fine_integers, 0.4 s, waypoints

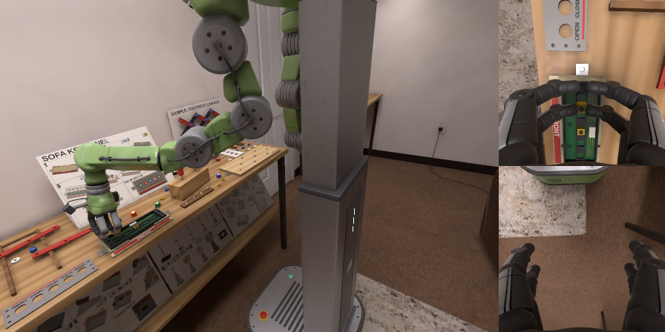R 68 -424 624, -1 0 -100, 100 -1 -1, 126, tips 18 -74 147, 18 74 147, -18 74 147, -18 -74 147. L 456 491 870, 0 19 -98, 100 0 0, 8, tips 18 13 130, 18 -10 130, -18 -12 130, -18 12 130. Base. Camera -275 609 1330, 60 -68 -43, -78 -62 -9
6777,-42426,62417,-22262,-22130,95,12610,1842,-7386,14666,1842,7368,14672,-1842,7369,14672,-1842,-7368,14672,45644,49108,86971,-21179,-21245,-2062,751,1844,1346,12956,1842,-1005,12967,-1842,-1230,13047,-1842,1241,13031,0,0,0

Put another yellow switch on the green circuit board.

6729,-42465,62402,-22406,-22012,127,12610,1842,-7381,14669,1842,7362,14675,-1842,7362,14675,-1842,-7362,14675,45657,49265,85790,-21315,-21105,-2094,734,1844,1409,13048,1842,-981,12952,-1842,-944,12912,-1842,948,12886,-4,5,-1
